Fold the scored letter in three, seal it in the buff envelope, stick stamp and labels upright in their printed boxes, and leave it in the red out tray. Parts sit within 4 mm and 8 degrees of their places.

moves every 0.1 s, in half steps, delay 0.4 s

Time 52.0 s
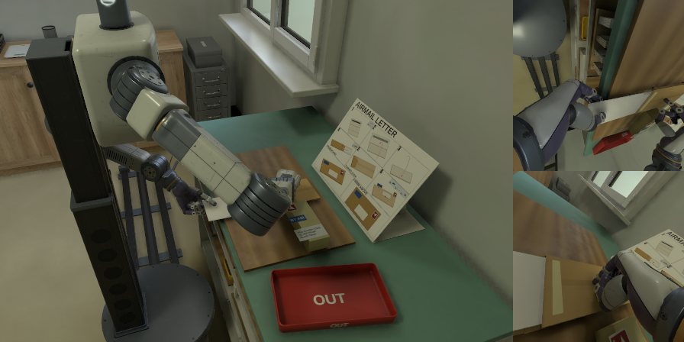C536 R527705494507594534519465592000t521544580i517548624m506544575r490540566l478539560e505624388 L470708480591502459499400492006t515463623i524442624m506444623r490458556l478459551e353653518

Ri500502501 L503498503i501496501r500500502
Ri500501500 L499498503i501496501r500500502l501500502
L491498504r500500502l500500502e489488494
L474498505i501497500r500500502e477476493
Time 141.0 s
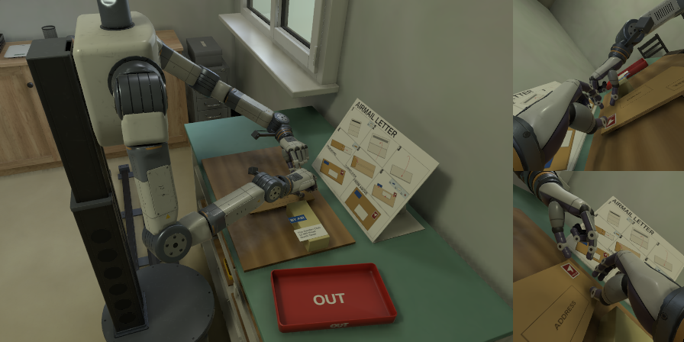C536 R546702494539587532567450555019t515530624i524564626m507564626r490540566l479539559e450673411 L539697512523574437475567570018t515471624i521419625m507456574r490460566l477462559e456646583

L502508499
L502504499
Rt500494501 L502504499
L502504499
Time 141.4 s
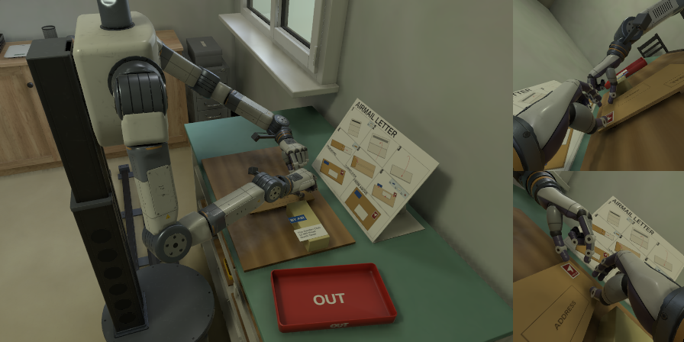C536 R546702494539587532567450555019t515530624i524564626m507564626r490540566l479539559e450673411 L539700512523574437475567570018t515471624i521419625m507456574r490460566l477462559e456647582

L503502497
hold
L503500497
hold
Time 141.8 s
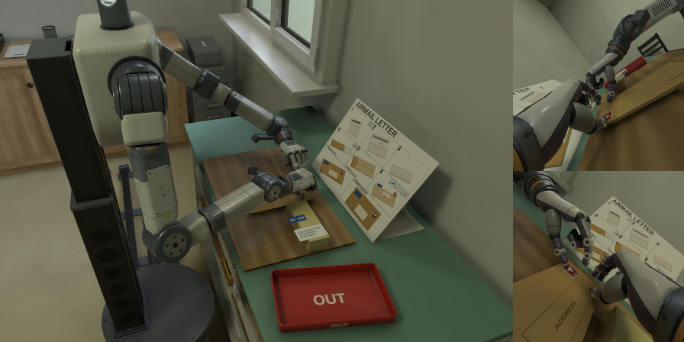C536 R546702494539587532567450555019t515530625i524564626m507564626r490540566l479539559e450673411 L539701512523574437475567570018t515471624i521419625m507456574r490460566l477462559e456647581

Rt500493500 L503502497
Lt500500499
Lt500499499
L501502497t499499499
Lt499497499
